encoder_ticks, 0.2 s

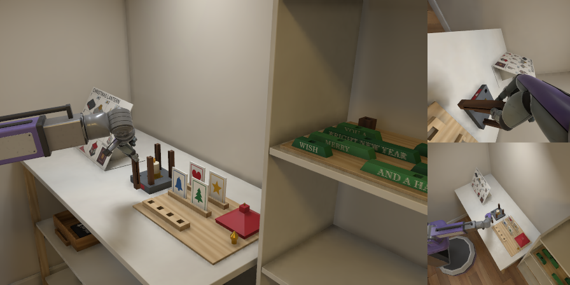R joints 9 97 81 47 -86 -126, 666 44 971, 54 15 -83, -27 96 0, 0, tips 15 36 121, 17 62 122, 7 33 70, -8 29 65, -17 31 57. Torso joints 578. Base. Camera 371 -1199 1494, 41 84 -35, 90 -43 1
2154,3151,81,2586,1069,619,0,15,36,121,17,62,122,7,33,70,-8,29,65,-17,31,57,578,0,0,2048

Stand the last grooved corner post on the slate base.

2094,3153,81,2578,1110,661,0,20,66,105,22,29,107,7,33,70,-8,28,64,-17,31,58,578,0,0,2048
